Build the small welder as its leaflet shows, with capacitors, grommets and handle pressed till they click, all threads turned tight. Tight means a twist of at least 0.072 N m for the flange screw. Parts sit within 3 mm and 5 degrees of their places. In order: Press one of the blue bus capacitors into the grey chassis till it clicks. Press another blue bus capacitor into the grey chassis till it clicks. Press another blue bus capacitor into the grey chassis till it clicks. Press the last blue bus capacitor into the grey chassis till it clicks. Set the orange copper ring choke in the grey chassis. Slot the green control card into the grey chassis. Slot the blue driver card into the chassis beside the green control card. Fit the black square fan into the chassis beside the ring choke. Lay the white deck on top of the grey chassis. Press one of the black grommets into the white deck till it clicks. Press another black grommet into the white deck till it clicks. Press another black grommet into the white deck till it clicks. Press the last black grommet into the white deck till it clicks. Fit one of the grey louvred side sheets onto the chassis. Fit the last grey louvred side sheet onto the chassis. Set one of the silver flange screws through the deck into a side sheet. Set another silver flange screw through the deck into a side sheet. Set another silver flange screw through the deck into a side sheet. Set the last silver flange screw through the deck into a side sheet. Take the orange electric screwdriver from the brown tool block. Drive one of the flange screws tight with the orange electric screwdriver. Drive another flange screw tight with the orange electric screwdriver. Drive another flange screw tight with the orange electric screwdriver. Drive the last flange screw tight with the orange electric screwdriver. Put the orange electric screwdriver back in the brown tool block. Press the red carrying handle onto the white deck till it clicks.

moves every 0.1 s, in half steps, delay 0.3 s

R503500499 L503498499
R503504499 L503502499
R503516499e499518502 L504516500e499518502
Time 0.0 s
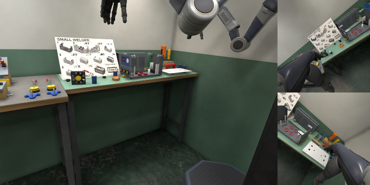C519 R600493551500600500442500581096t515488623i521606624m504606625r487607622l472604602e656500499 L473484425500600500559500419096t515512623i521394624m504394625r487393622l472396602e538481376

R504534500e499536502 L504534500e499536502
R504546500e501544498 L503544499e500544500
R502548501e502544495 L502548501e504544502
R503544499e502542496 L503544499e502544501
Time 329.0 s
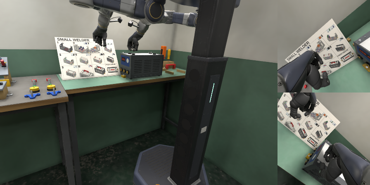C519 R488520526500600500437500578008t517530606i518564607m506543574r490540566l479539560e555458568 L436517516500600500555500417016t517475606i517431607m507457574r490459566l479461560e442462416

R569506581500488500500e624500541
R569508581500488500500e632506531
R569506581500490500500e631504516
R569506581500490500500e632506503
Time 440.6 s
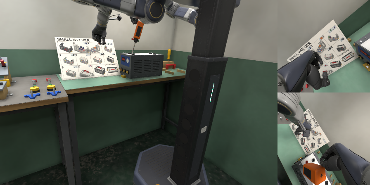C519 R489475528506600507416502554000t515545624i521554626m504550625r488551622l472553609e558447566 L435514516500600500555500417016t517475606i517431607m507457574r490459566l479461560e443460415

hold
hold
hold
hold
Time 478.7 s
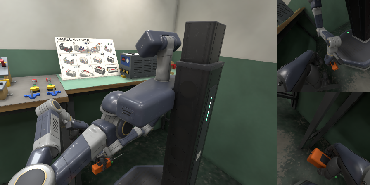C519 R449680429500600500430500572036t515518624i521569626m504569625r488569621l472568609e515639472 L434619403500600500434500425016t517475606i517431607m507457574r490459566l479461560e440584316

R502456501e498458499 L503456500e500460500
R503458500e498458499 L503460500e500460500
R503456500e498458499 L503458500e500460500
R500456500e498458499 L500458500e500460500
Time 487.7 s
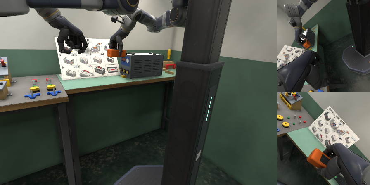C519 R465516480500600500425500566036t515518624i522569626m504569625r487569621l473568609e525473529 L434519403500600500434500425016t517475606i517431607m507457574r490459566l479461560e441483315

R501434561
R501436564
R503438562
R503444555
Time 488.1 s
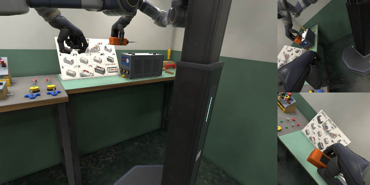C519 R465501494500600500425500566036t515518624i522569626m504569625r487569621l473568609e537467532 L434518403500600500434500425016t517475606i517431607m507457574r490459566l479461560e441483315

R503454548e527486501
R503468532e522486501
R502482517e510492500
R501490506
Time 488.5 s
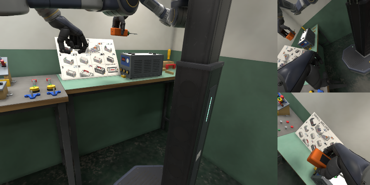C519 R465490505500600500425500566036t515518624i522569626m504569625r487569621l473568609e545464532 L434518403500600500434500425016t517475606i517431607m507457574r490459566l479461560e441482315

Rt501535490i498482495r501494498
hold
hold
hold
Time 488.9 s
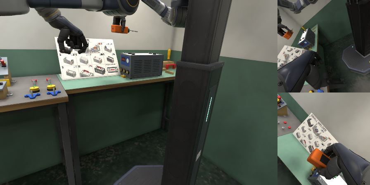C519 R465488507500600500425500566036t515518624i522569626m504569625r487569621l473568609e546463532 L434518403500600500434500425016t517475606i517431607m507457574r490459566l479461560e441482315

hold
R504498498
hold
R504498498
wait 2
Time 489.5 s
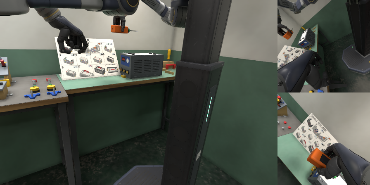C519 R465489507500600500425500566036t516518625i520569626m504569625r488568621l473567609e547463532 L434518403500600500434500425016t517475606i517431607m507457574r490459566l479461560e441482315

hold
B501494497
B504484492
Rt499535489r501495499l500497499 B507473487
B509464482
B511455477
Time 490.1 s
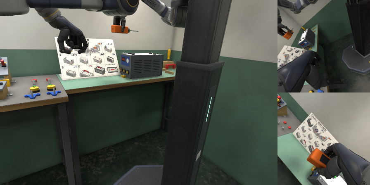C519 R466488507500600501425500566036t516518625i520569626m504569625r488568621l473567609e549463535 L434519404500600500434500425016t517475606i517431607m507457574r490459566l479461560e441482319

B513447473
B514442471
B514439470
B515437469
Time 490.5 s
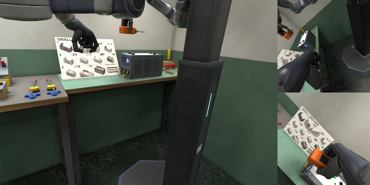C519 R482489528500600500429500571036t516518625i520569626m504569625r488568621l472567609e568463551 L443518427500600500429500429016t517475606i517431607m507457574r490459566l479461560e444482343

B515438469
B514441470
B513445472
B512451475
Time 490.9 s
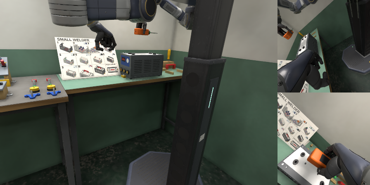C519 R507489557500600500436500577036t516518625i520569626m504569625r488568621l472567609e595463571 L460518459500600500423500436016t517475606i517431607m507457574r490459566l479461560e453483376

B510459479
B508468484
B505478489
Rt498535489l501498500 B502489495
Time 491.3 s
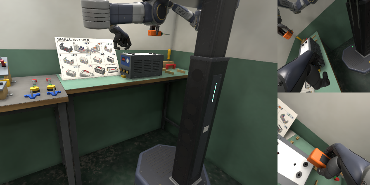C519 R532489580500600500443500582036t516518625i520569626m504569625r488568621l472567609e619463586 L476518487500600500418500443016t517475606i517431607m507457574r490459566l479461560e462482402

hold
hold
hold
hold
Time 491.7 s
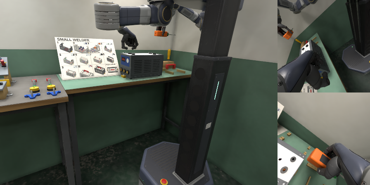C519 R541489587500600500445500584036t515518625i520569626m504569625r488568621l472567609e625463589 L483518496500600500416499445016t517475606i517431607m507457574r490459566l479461560e465483409

hold
hold
hold
hold
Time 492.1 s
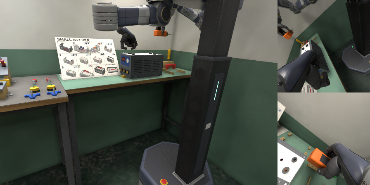C519 R540489586500600500445500584036t515518624i520569626m504569625r488568621l472567609e625463589 L482518495500600500417500445016t517475606i517431607m507457574r490459566l479461560e465482409

R501496496
hold
R501498503501502503500
R497498507503508508500
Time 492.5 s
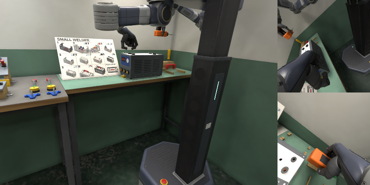C519 R540489586500600500445500584036t515518624i520569626m504569625r488568621l472567609e625463589 L482518495500600500417500445016t517475606i517431607m507457574r490459566l479461560e465482409

R492498514505512515500
R490500520506516522500
R489500522507520525500
R487500523509522525500
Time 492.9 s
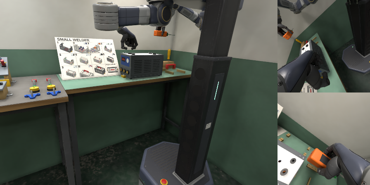C519 R539489588496600502449496586036t515518624i520569626m504569625r488568621l472567609e626464589 L482518495500600500417500445016t517475606i517431607m507457574r490459566l479461560e465482409

R487500523509522525500
R487500523507520525500
R487500523507520525500e499516502
R487500523509520525500e496516500 Le499500504
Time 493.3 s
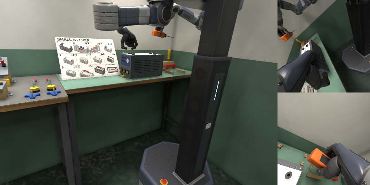C519 R535489594476596511467481592036t515518624i520569626m504569625r488568621l472567609e627469589 L482518495500600500417500445016t517475606i517431607m507457574r490459566l479461560e465482409

R487502521509522525500e490520503
R487502521507522525500e488524504
R487502521507520525500e484524502
R489500522509520525500e488520502
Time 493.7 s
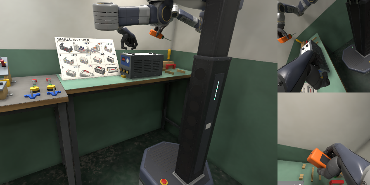C519 R531490600462590520483472595036t515518624i520569626m504569625r488568621l472568609e626473589 L482518495500600500417500445016t517475606i517431607m507457574r490459566l479461560e465483409

R495502524509520525500
R498502525507522525500
R503506525507522525500
R505504526509520525500
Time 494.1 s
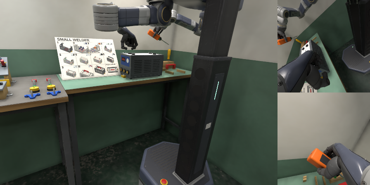C519 R528490605450580533505465594036t515518624i520569626m504569625r488568621l472568609e623479590 L482518495500600500416500445016t517475606i517431607m507457574r490459566l479461560e465483409

R510506528509520525500
R514506529507522525500e500526496
R519506529507522525500e502526494
R523506529507520525500e506530491
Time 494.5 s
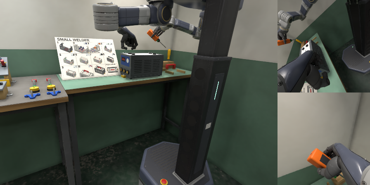C519 R527491612441567546527463589036t515518624i520569626m504569625r488568621l472568609e622486589 L482518495500600500417500445016t517475606i517431607m507457574r490459566l479461560e465483409

R529508531507520525500e509532488
R530508532507522525500e508528490
R534510533507522525500e512530487
R538510535509522525500e514532486
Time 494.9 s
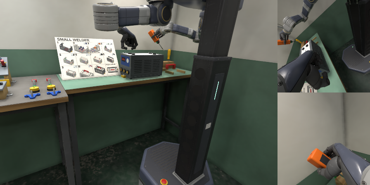C519 R531493620438553559547465581036t515518624i520569626m504569625r488569621l472568609e624493587 L482518495500600500417500445016t517475606i517431607m507457574r490459566l479461560e465483409

R542510534509520525500e515530484
R544510535507520525500e516538481
R546510536507520525500e510556470
R546510536507522525500e503570460
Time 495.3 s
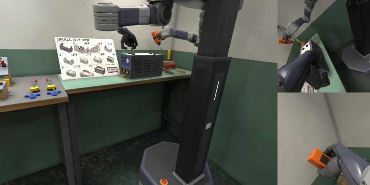C519 R539495628441536572566471569036t514518624i520569626m504569625r488569621l472568609e627500584 L482518495500600500417500445016t517475606i517431607m507457574r490459566l479461560e465483409

R546512536507522526500e497574454
R546512536509520527500e492570451
R546514536507520525500e486564454
R545518533508520523500e479556455
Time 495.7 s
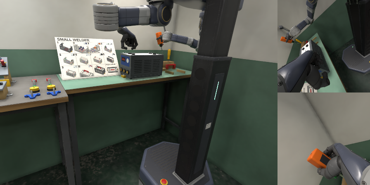C519 R549497637447521582581482556036t514518624i520569626m504569625r488569621l472568609e628514575 L482518495500600500417500445016t517475606i517431607m507457574r490459566l479461560e465483409

R533520524506516517500e481544462
R519520512503508510500e485528472
R507520503502504505500e491520479
R503518499e492516482
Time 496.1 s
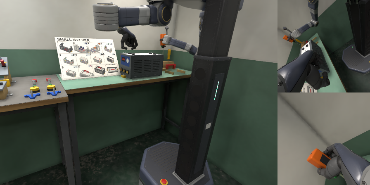C519 R559501645458508590590495543036t514518624i520569626m504569625r488569621l472568609e624526565 L482518495500600500417500445016t517475606i517431607m507457574r490459566l479461560e465483409

R501516498e494512487
R503514499
R503510499
hold
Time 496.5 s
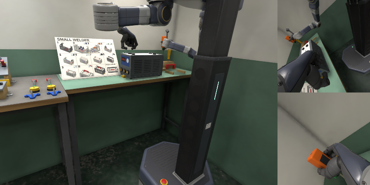C519 R560506647460505592592497540036t514518624i520569626m504569625r488569621l472568609e622530561 L482518495500600500417500445016t517475606i517431607m507457574r490459566l479461560e465483409

R503500497
hold
R501498498
Rt500535489i501483495r499495498l500497499
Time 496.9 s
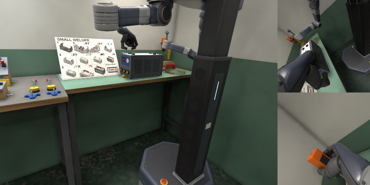C519 R561508647460505592592497540036t514518624i520569626m504569625r488569621l472568609e623531560 L482518495500600500417500445016t517475606i517431607m507457574r490459566l479461560e465483409

hold
hold
R504502500499500502500
R504506500499500504500
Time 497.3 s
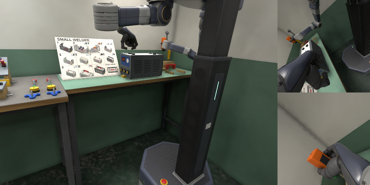C519 R560508647460505592592497540036t514518624i522569626m504569625r487569621l472568609e623531560 L482518495500600500417500445016t517475606i517431607m507457574r490459566l479461560e465483409

R504508500
R503508497
R501508496
R501508498
